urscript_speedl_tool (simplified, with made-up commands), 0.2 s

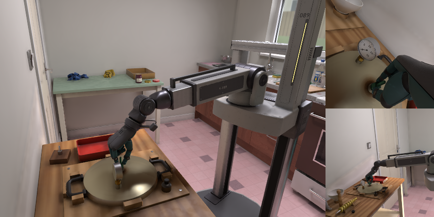R -140 481 707, 1 100 2, -81 2 -59, 0, tips 16 37 121, 16 63 122, 7 32 72, -8 28 66, -17 31 57. Base. Camera 1413, 1 35 94, 100 -3 0

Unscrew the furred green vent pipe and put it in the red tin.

speedl(in_tool([-0.002, 0.002, 0.000, -0.03, -0.01, -1.97]), a=5)
rq_move(255)
set_thumb([0.000, 0.000, 0.000])
set_index([0.000, 0.000, 0.000])
set_middle([0.000, 0.004, -0.007])
set_ring([0.000, 0.001, -0.006])
set_little([0.000, 0.000, 0.000])
set_base([0.000, 0.000, 0.00])
